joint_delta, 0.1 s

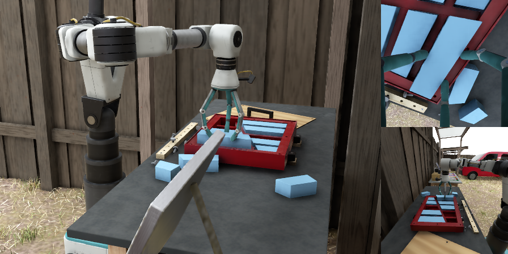R joints 103 46 -95 122 95 -89 163, 519 -147 87, 0 -1 -100, 4 -100 1, 62, tips 0 -38 200, 31 19 199, -32 19 199. Torso joints 288. Base. Camera 883 -1421 521, -33 90 -30, 94 35 0

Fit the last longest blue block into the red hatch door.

R489504494505486508501498t500502500i501499500m500499500 B500500500
